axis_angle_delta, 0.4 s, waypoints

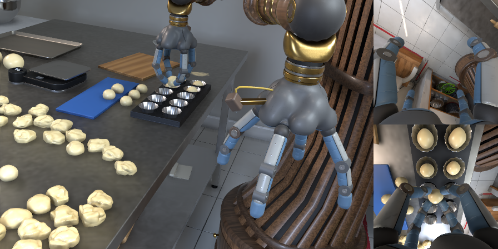R 543 -65 81, 1 0 -100, -21 98 0, 35, tips 0 -28 178, 28 0 178, 0 27 178, -28 0 178. L 533 678 165, 0 0 -100, 71 -71 0, 195, tips 0 110 179, 110 0 179, 0 -110 179, -110 0 179. Base. Camera 887 1231 543, -27 -86 -42, -96 26 9

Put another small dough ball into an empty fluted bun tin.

right position: -4.0 3.2 -1.9; rotation: -0.48 0.76 0.43 0.3; gripper: 3.4; thumb: 0.0 0.0 0.0; index: -0.1 0.0 0.0; middle: 0.0 -0.1 0.0; ring: 0.0 0.0 0.0
left position: 0.0 0.0 0.0
base: 0.0 0.0 0.0
